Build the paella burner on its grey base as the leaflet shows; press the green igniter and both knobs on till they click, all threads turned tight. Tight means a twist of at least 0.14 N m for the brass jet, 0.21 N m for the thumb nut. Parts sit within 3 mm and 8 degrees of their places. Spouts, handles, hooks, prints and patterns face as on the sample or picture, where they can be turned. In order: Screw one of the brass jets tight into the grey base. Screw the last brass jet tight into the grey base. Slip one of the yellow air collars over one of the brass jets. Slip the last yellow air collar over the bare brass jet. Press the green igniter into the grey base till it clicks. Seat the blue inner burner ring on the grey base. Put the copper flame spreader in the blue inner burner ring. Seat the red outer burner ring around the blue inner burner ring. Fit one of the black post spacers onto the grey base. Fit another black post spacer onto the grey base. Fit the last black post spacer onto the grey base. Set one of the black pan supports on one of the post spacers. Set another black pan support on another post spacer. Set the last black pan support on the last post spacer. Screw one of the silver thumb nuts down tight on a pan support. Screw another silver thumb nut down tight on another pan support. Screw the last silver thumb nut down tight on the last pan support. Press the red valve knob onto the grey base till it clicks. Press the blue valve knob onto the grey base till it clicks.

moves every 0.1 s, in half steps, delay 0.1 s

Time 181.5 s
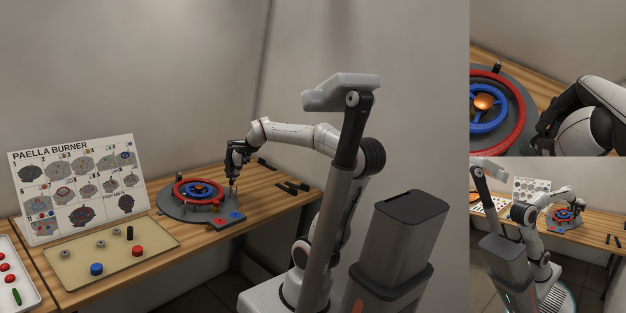C523 R520659583496600505463494593007t523552676i534580678m509580677r486561579l469560572e593580465

R500494498
R502490500
R502486500
R502490500
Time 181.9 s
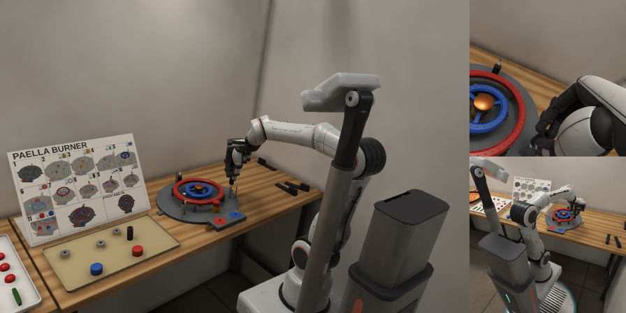C523 R520657583497600505464494593007t523552676i534580678m509580677r486561579l469560572e593580464

R500496500
R500498500
Rt501516495i497490496m500493497
hold
R500504500
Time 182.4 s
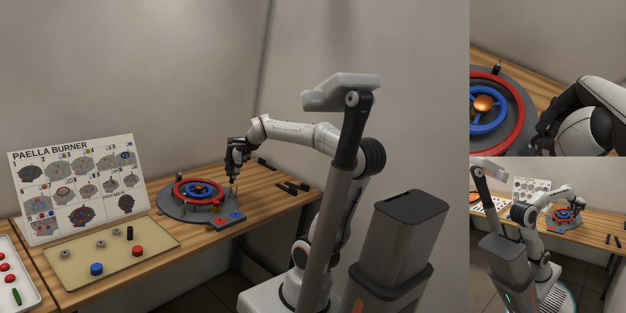C523 R520656583497600505464495593007t523552676i534580678m509580677r486561579l469560572e593580464

R500510500498500500500
R500514500
R502514500
hold
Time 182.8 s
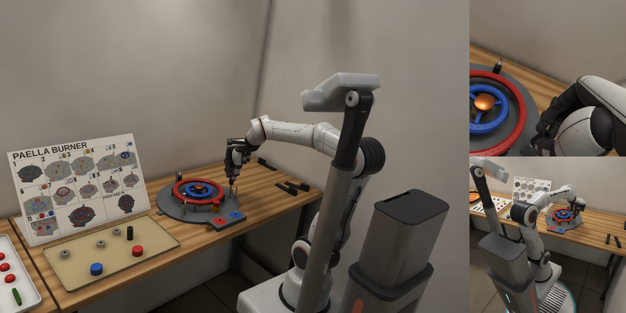C523 R519658583497600504464495593008t522551676i533580678m509580677r486561579l469560572e593579465

hold
hold
R502500500
R502494500
R500488500
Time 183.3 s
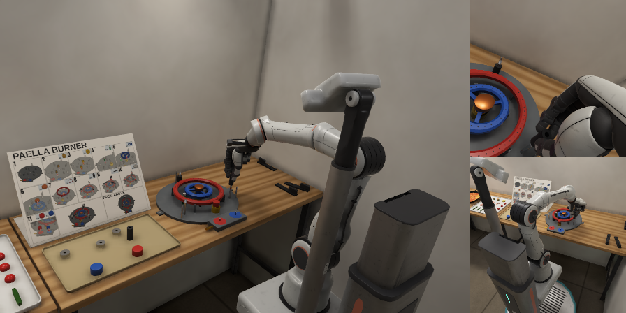C523 R519658583496600504464495593008t522551676i533580678m509580677r486561579l469560572e593579465

R500486500
R502490500
hold
R500498500
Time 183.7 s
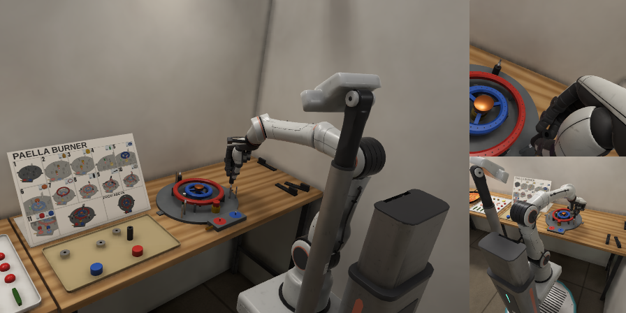C523 R520656583497600504464495593008t522551676i533580678m509580677r486561579l469560572e593580465

hold
hold
R502504500500500498500
R502510502
R500514502500500498500
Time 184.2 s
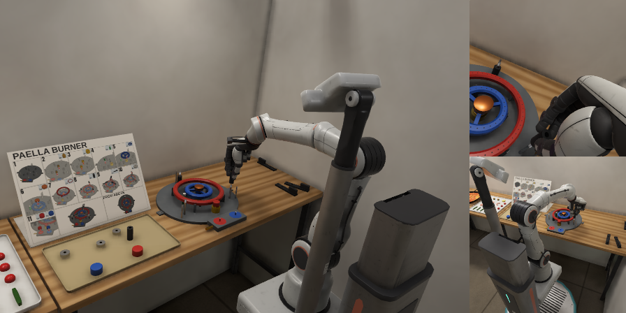C523 R520657583497600504464496593008t522551676i533580678m509580677r486561579l469560572e593579465

R500514502
hold
hold
R502500498
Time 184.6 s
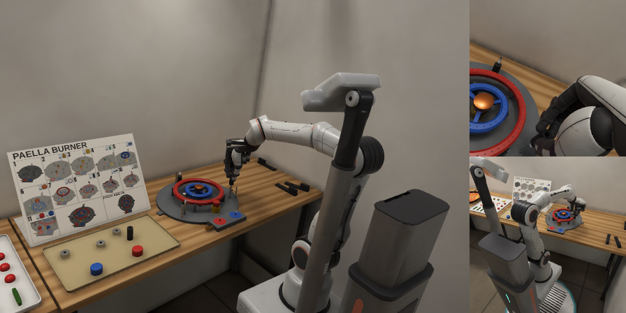C523 R519658583498600504463496593008t522551676i533580678m509580677r486561579l469560572e593579466

R502494498
R502488500t500516495
R500484502
hold
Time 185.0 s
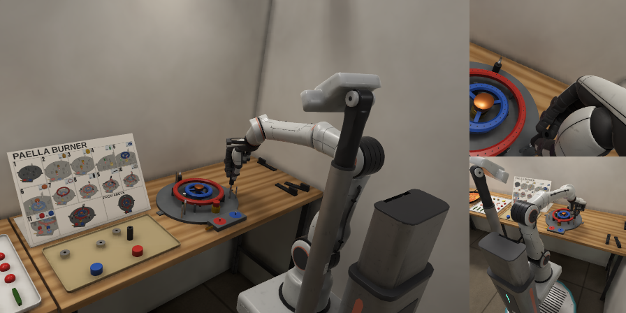C523 R520657583498600503464496593008t522551676i533580678m509580677r486561579l469560572e593579466

hold
R502500498
hold
hold
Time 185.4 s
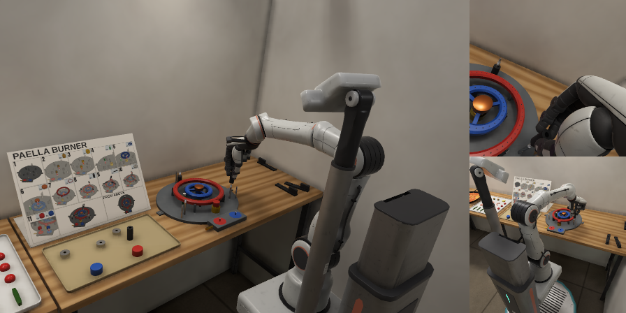C523 R519656583498600504464496593008t522551676i533580678m509580677r486561579l469560572e593579466

hold
R500504498
R500512496
R500514496
R500512498
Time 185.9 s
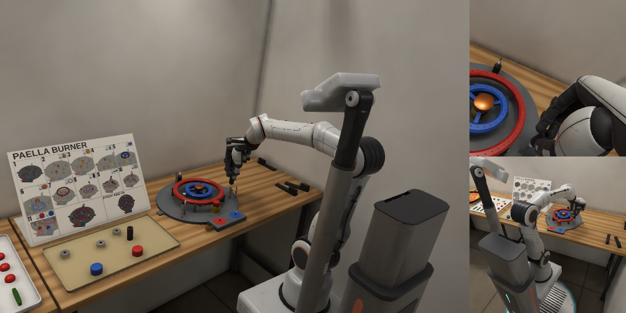C523 R519658583498600503464496593008t522551676i533580678m509580677r486561579l469560572e593579466

hold
hold
hold
R502500500
R502502500
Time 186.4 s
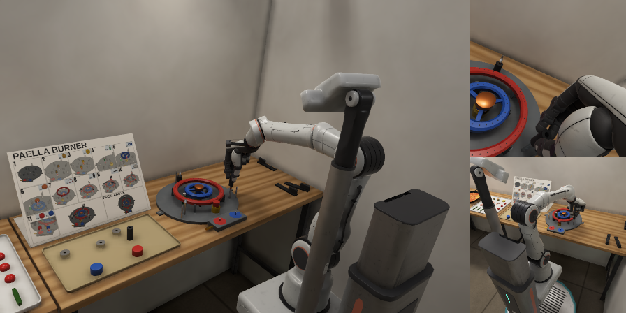C523 R519659582498600504464496593008t522551676i533580678m509580677r486561579l469560572e593579466

R502510500
R500522500
R500538500
R500546500
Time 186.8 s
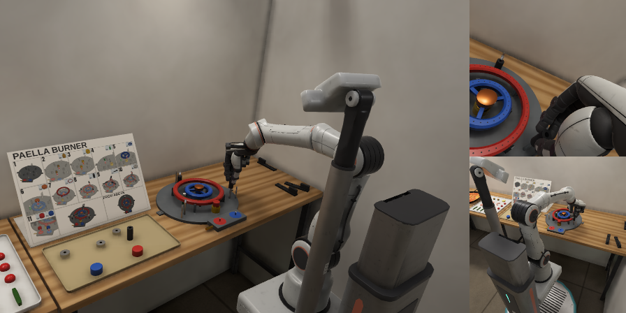C523 R519663582498600503463496593008t522551676i533580678m509580677r486561579l469560572e593579466

R502550500
R502544500500500500500
R502532500
R500518500
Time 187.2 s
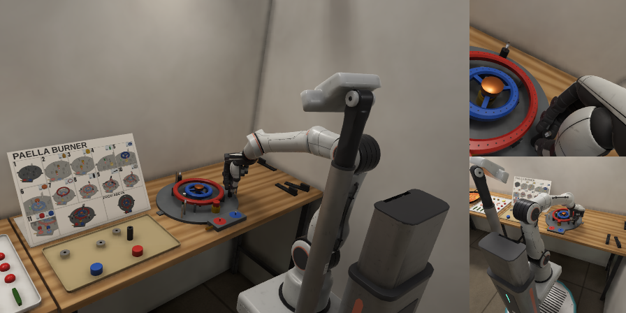C523 R519673582498600503463497593008t522551676i533580678m509580677r486561579l469560572e591579468

R500508498
hold
R502500500
hold
Rt501512497i499493498m500494498
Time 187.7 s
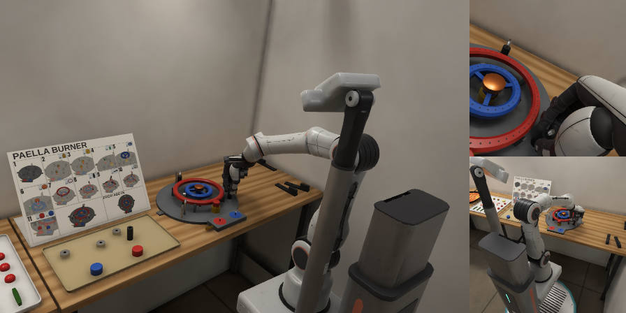C523 R519675582498600503463496593008t522551676i533580678m509580677r486561579l469560572e591579469

Rt500504499i500497499m500498499
R500498500t500499500i500501500m500501500
Rt500499500i499501500m500501500
Rt500498500i499502500m500502500
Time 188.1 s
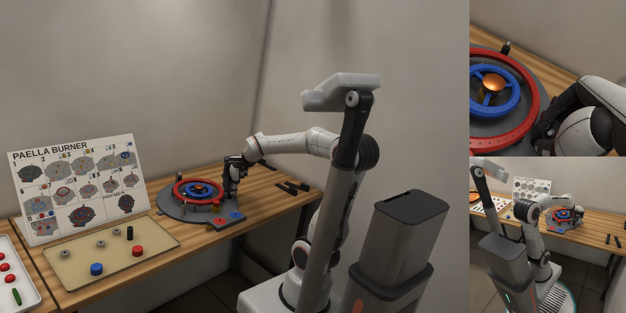C523 R519675582498600503464496593011t522550677i534581678m509582678r486561579l469560572e591579469

Rt500498500i500502500m500502500
Rt500495500i500507500m500506500r500499502l500499502
Rt500493500i500509500m500509500r500496504l500500504
Rt500495500i500507500m500507500r500497508l500498505
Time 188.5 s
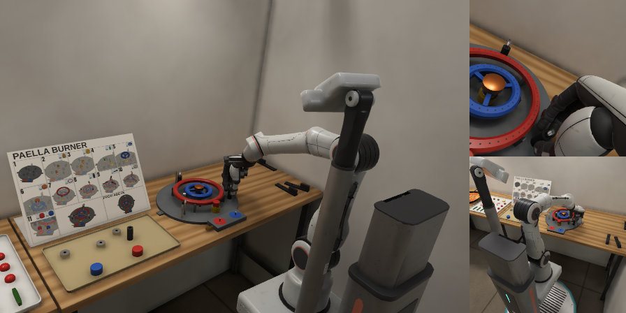C523 R519675582498600503464496593022t521545677i533588678m509588678r486559582l469559574e591579469

Rr500499506l501497508
Rr500500504
R502498500r500500503l500500504
R502488500r500500503l501500503
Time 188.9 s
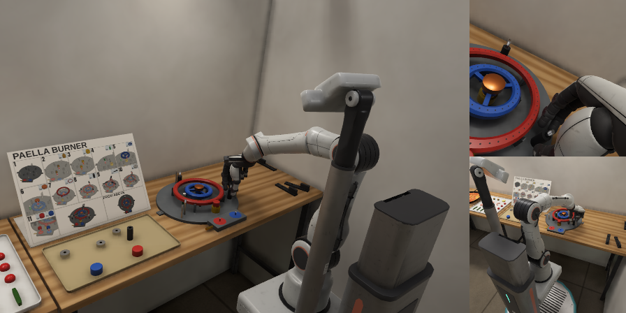C523 R519675582498600503464496593028t521542677i534591678m509591678r486557588l469556581e591579469

R500474498t500497500i500502500m500502500r500500503
R493452491500498500500r500500503
R482440480500494498500r500500503l500499501
R460448459500490500500l500499501
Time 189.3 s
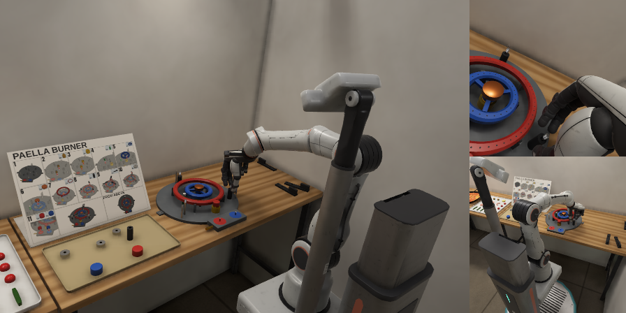C523 R518667581498600503463496593032t521540677i534593678m509593678r486557592l470556584e592579467

R440468441498486500500
R429486430498484498500
R423494425498482500500
R422500421498480500500
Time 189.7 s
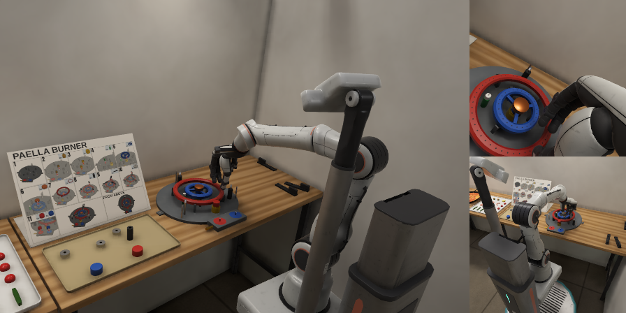C523 R505661568499600503453497588033t521539677i534593678m509593678r486557593l470555585e596580466

R425502423496480500500
R423502423496482500500
R423500423498482502500
R422500421498480502500
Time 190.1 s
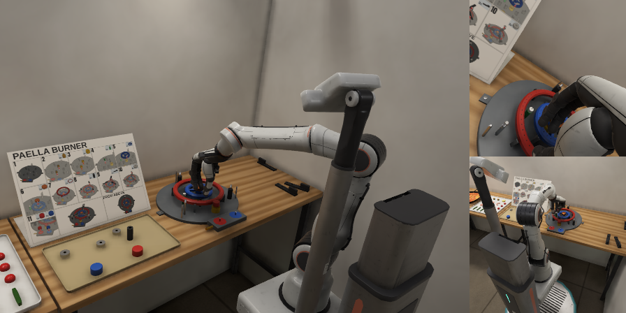C523 R488661552500600503442498581033t521539677i534593678m509593678r486557593l470555585e597579469

R425502423496482502500
R425502425496482502500
R423500425496480500500
R423500423496480500500
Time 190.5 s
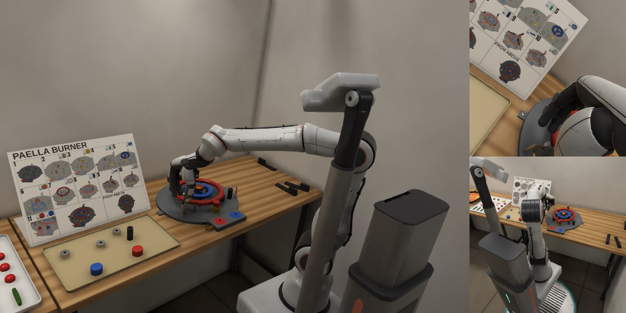C523 R469661533500600502429498571033t521539677i534593678m509593678r486557593l470555585e591578475

R425500425498482502500
R425500425498482502500
R425500425496482502500
R423500425496482502500
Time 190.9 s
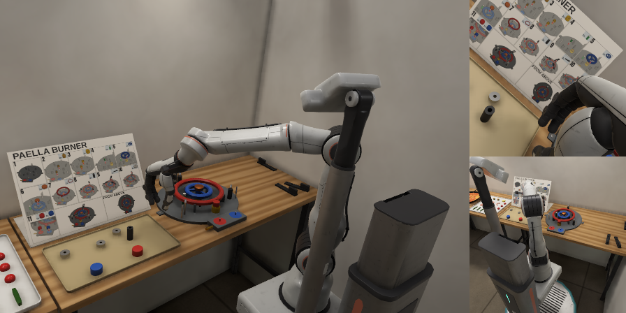C523 R454661519500600502422499562033t521539677i534593678m509593678r486557593l470555585e584578478

R427502426498482502500
R436508436498484502500
R451514450498488502500
R474518474498492502500
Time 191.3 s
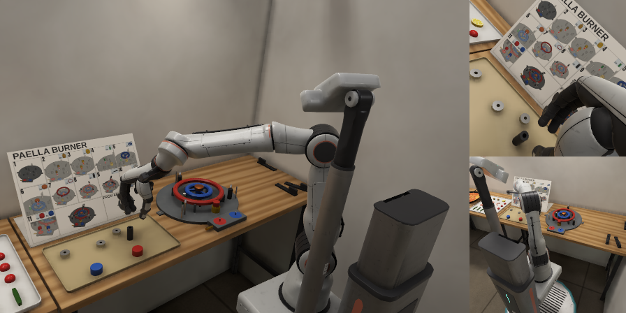C523 R438663503500600501414500552033t521539677i534593678m509593678r486557593l470555585e570579479

R491520491
R500516500
hold
hold
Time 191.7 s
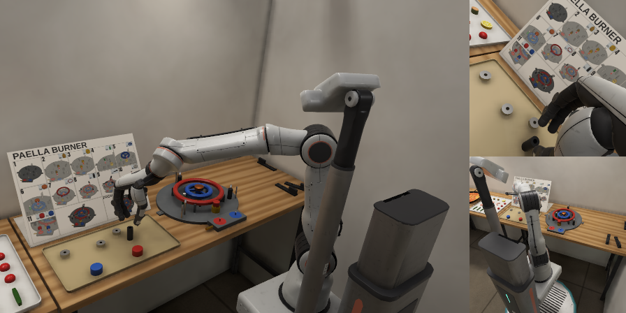C523 R436666501500600501413499550033t521539677i534593678m509593678r486557593l470555585e569580479

hold
R502508500
R502520500
R500534502
